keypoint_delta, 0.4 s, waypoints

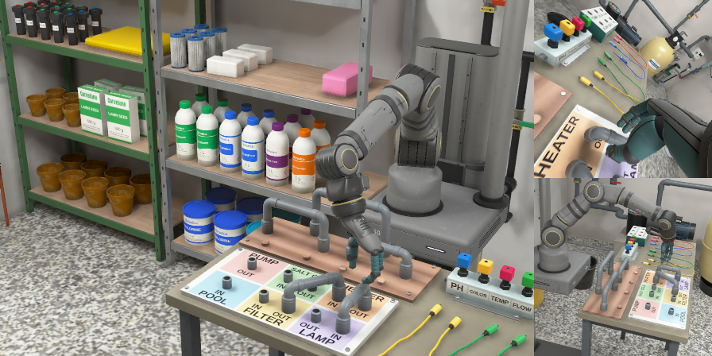R 179 787 1289, -13 98 14, 60 19 -78, 31, tips 12 17 104, 18 61 105, 3 61 105. Base. Camera 1752, 0 42 91, 100 0 0

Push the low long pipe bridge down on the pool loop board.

R514496568547500524498500495t500500500i500500500m500500500 B500500500
